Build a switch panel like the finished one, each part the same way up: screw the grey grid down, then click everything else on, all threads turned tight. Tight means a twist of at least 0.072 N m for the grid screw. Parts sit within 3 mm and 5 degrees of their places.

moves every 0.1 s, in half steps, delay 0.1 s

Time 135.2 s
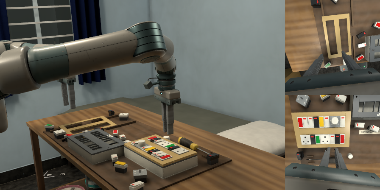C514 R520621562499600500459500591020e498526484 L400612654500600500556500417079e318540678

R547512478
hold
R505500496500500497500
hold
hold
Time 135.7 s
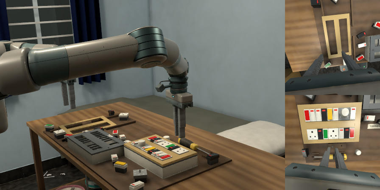C514 R527623559500600500460500592020e498528483 L400612654500600500556500417079e318540678

R500512497 L504478489500494500500
R500528497 L510464475500486500500
R499548498 L527472442500464500500
R499558498 L544494410500444500500
R502558499 L556522384500428500500e611504497
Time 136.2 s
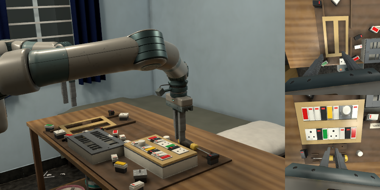C514 R527628559500600500460500592020e498530484 L402608649500600500565500424079e321538678

R502550499 L562536373500420500500
R499532498 L562544367500418500500
R499516498502500499487 L563546364500416500460
L561548366500416500460
L561548368499416498462e641536458
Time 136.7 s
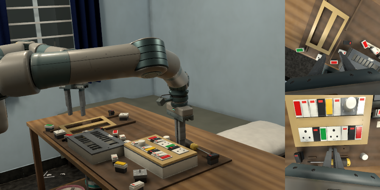C514 R527636559500600500460500592008e499535485 L417617620500600501597500476039e352542675

R499500498500500500500 L554544382499426498500
R499496498 L547536401499438498500
R499476498 L529522436499458498500
R499450498 L515510466
R496422498 L502502487
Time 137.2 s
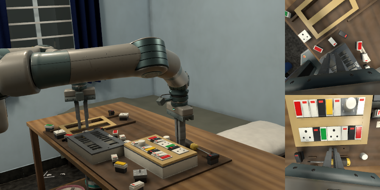C514 R527635559500600500460500592008e499535485 L425624603500600500599500514020e371548668

R492406499500498500500
R469404498500486500500e494444484
R438410495500472500500e493438480
R396434492500452500500
R360462491498436501500
